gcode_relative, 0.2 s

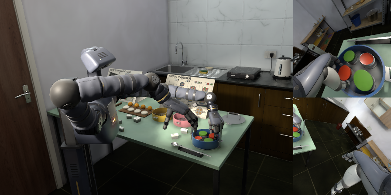R 462 -270 323, 0 0 -100, 100 0 0, 96, tips 15 -12 123, 21 106 124, 4 106 125, -13 107 122, -28 104 102. L 672 151 53, 0 0 -100, -21 98 0, 35, tips 15 -12 125, 16 -80 126, 6 -44 66, -10 -43 58, -22 -41 51. Base. Camera 440 -1147 764, -11 94 -33, 99 9 -7

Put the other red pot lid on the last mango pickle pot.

T2 G91 G1 X0.3 Y0.7 Z15.3 A0.0 B0.0 C0.0 S36.7
T2 M100 (thumb) 0.1 1.8 0.0
T2 M100 (index) 0.1 -2.8 0.0
T2 M100 (middle) 0.0 -0.2 3.6
T2 M100 (ring) 0.1 1.0 1.9
T2 M100 (little) 0.0 0.3 3.1
